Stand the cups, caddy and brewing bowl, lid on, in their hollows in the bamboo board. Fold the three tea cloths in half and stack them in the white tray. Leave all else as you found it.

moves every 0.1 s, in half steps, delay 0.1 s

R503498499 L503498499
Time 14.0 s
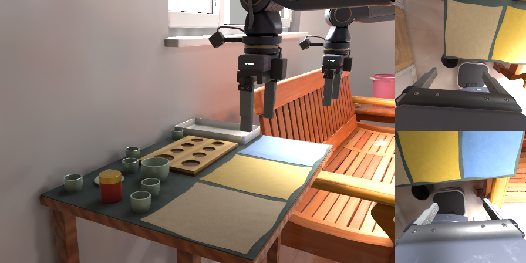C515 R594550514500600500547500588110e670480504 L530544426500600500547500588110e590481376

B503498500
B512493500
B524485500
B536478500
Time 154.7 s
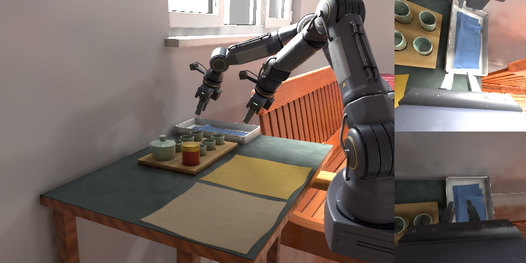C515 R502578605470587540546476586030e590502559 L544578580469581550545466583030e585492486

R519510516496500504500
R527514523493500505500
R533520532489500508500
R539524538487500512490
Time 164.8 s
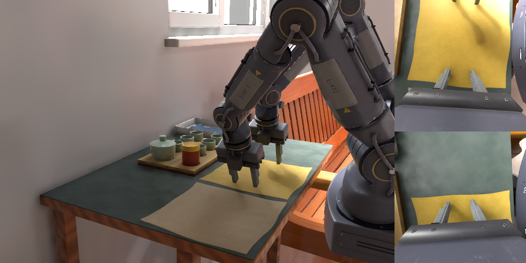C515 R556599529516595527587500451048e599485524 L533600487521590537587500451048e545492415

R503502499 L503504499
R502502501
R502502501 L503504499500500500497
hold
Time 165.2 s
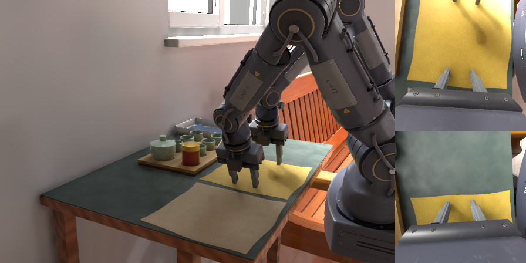C515 R556600529516595527587500451048e598486524 L533600487521590538587500451048e545492415

R503502499
L503504499498500499496
hold
R500500500 L503504499498500499503
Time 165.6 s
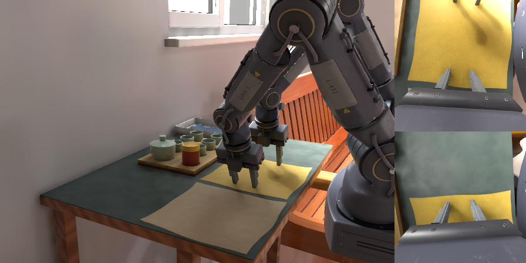C515 R557601529515595527587500451048e598486524 L532600487521590538587500451044e544492415

hold
hold
R502500501
hold
hold
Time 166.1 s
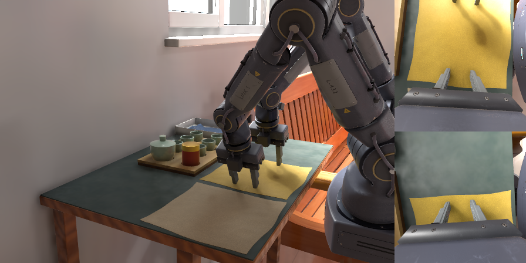C515 R556601529516595527587500451048e598486524 L533600487521590537587500451047e544492415

hold
hold
R502502501
L502502501
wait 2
L502504501
R502504501
hold
L502502501
R502502501
R502502501500500500490 L502504501500500500490
hold
L502502501
R502504501
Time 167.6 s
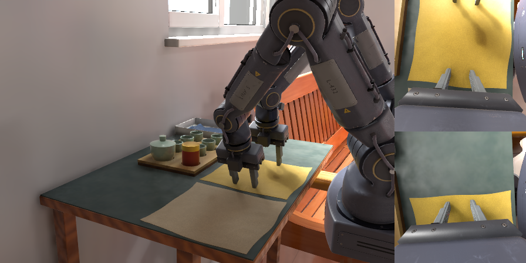C515 R556601529515595527587500451038e598486524 L532600487521590538587500451038e544492415

hold
R503502499 L504504500
R503502499500500500490 L504504500498500499490
hold
hold
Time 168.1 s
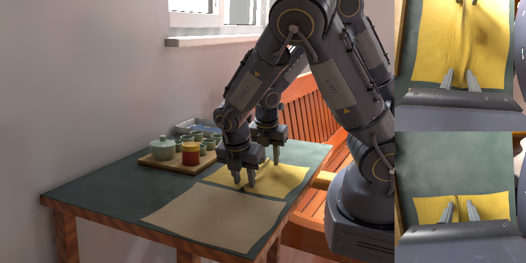C515 R556601529515595527587500451029e598486524 L532600487521591537587500451028e544492415

R502504501
R502504501500500500490 L505504498501500498490
hold
hold
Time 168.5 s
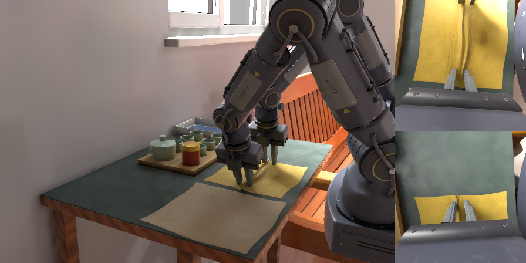C515 R556601529515595527587500451020e598486524 L532600487521590538587500452019e544492415

R504502500
R504502500500500500490 L505502498498500499490
L505504498
R502504501
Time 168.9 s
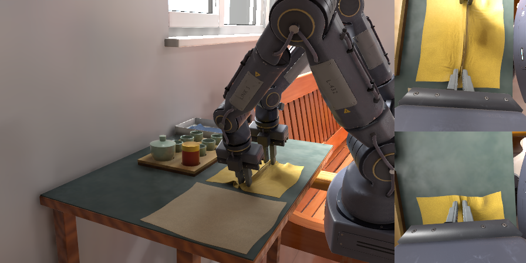C515 R556601529515595527587500451011e598486524 L533600487521590538587500452010e545492415

hold
R504504502500500500495 L503504499498500499495
R504504502500500500495 L503504499498500499495
hold
hold
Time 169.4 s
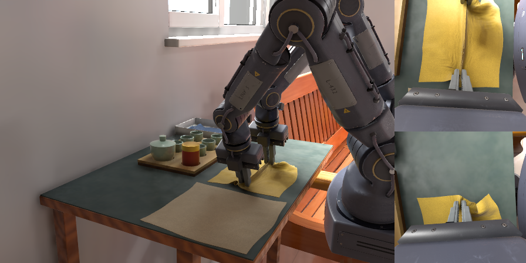C515 R556601529515595527587500451006e598486524 L532600487521590538587500452005e544492415

R504502500
L503502499500500500490
R504504502
L504504497
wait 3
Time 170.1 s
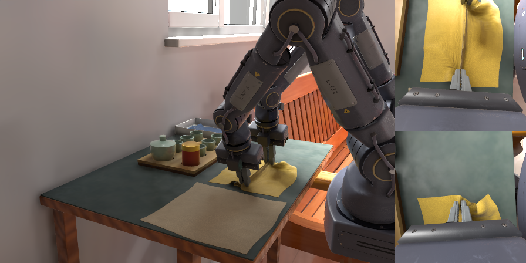C515 R556601529515595527587500451006e598486524 L532600487521590538587500452002e544492414

hold
hold
R504502502
hold
R504504502
hold
hold
hold
hold
hold
hold
R504502502
hold
R504504502
hold
hold
hold
hold
hold
hold
R504502502
hold
R504504502
hold
hold
hold
hold
hold
hold
hold
R504502502
hold
R504504502
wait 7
R504502502
hold
hold
R504498502 L505500498
R504494502 L505496498
R504488502 L503490499497502501500
R504486502 L503486499
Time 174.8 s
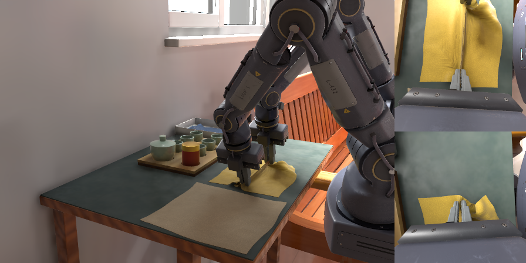C515 R556600529515595527587500451006e599485524 L533599487521590537587500451002e545492415

R504484502 L501484498
R504484502 L501484498
R502480501500498500495 L502482501498500499500
R502478501 L504480502
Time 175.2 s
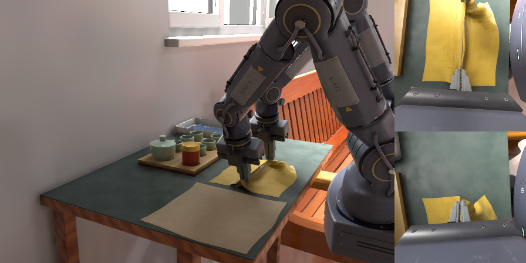C515 R556596529515595527587500451002e601484525 L533596487521591536587499451002e547490414

R501470503 L504470502
R501462503 L504460502500498500500
R500454504500498500500 L504454502
R502452505 L504454502500498500500
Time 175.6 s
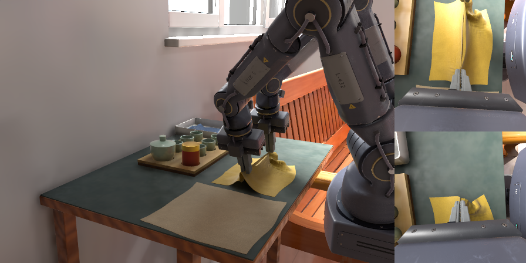C515 R556590530515595527588500452002e604482526 L533590487521591536587499452002e551488413

R502454505500498500500 L504454502500498500500
R500452504500498500500 L503450504500496500500
R500452504500496500500 L504452504
R500452504 L504452502500498500500
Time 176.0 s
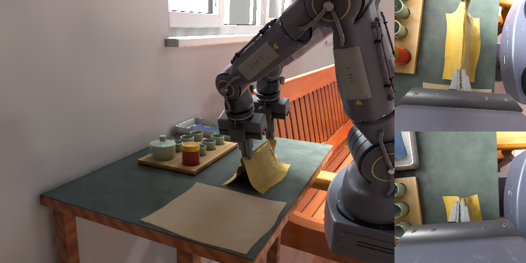C515 R556578531515595527589499454002e612479528 L533579488520591537588499453002e560484412

R500454504502498501500 L504452502500498500500
R500452504502498501500 L504452502
R503456504500498500500 L505458503500498500500
R503464504500498500500 L504464502
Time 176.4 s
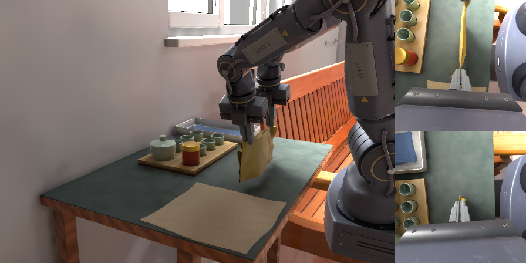C515 R556569532514595527589500455002e616478530 L534569488520591537589499455002e566482411

R501474503 L502474501500498500500
R499484502 L502484501
R502492501 L502492501
L503496499
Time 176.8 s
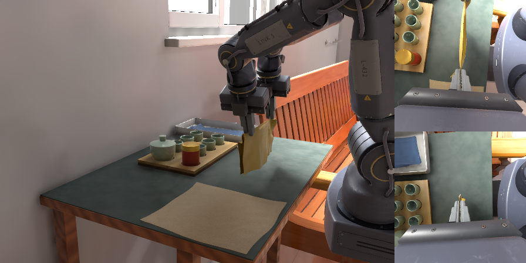C515 R555565532514595528590500455002e618477530 L534565488519591537589499455002e568481411

hold
hold
hold
hold
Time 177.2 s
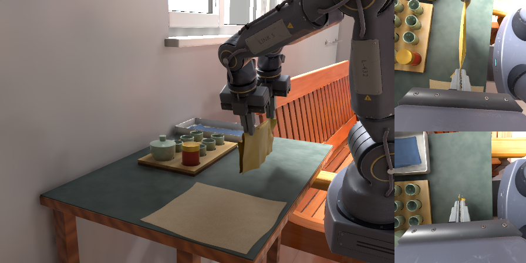C515 R556565532514595528590500455002e618477530 L534565488520591537589499455002e568481411

hold
L503500499
hold
hold
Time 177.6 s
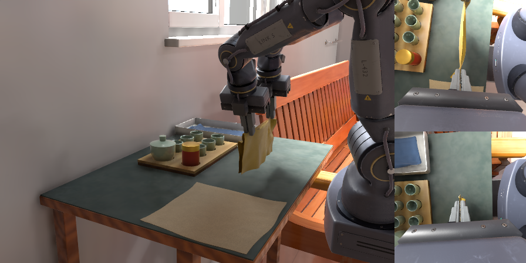C515 R556565532514595528590500455002e618477530 L534565488520591537589499455002e568481410

hold
hold
hold
hold
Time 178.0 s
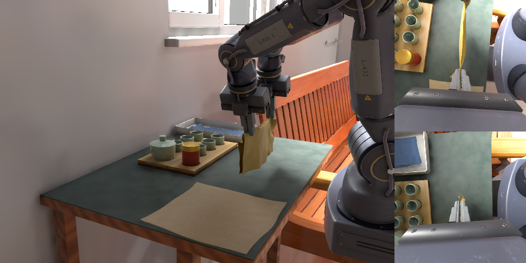C515 R556565532514595528590500455002e618477530 L534565488520591537589499455002e568481410

hold
hold
hold
hold
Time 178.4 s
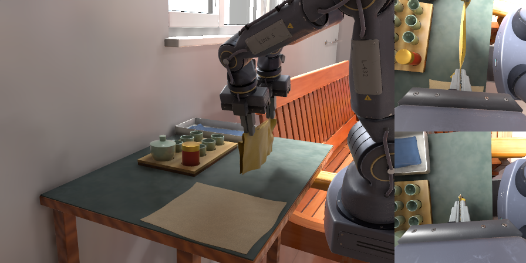C515 R556565532514595528590500455002e618477530 L534565488520591537589499455002e568481410

R502498505500498500500 L504498504499498502500
R505498512500496500500 L508498511
R508498524500494500500 L514498521498496499500
R510498534500492500500 L522498531499492497500
R512498547503490499500 L529496544500488496500
